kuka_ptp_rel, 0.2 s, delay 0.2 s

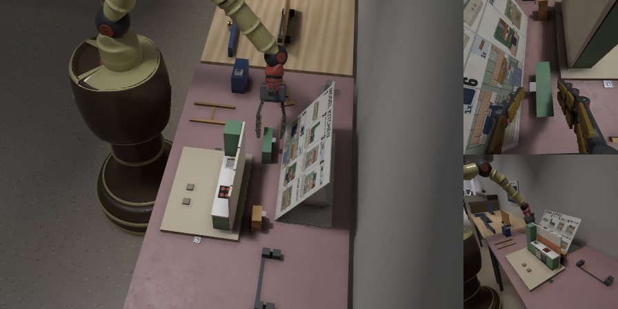R joints 17 27 37 77 -52 46 -59, 601 -335 86, -8 -58 -81, -99 13 0, 67. Torso joints 219. Base. Camera 474 -1525 1511, -1 61 -79, 100 -2 -2

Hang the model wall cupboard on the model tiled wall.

PTP_REL {A1 0.28, A2 0.49, A3 0.11, A4 -0.32, A5 -0.37, A6 -0.31, A7 0.20}
GRIP(54.1)
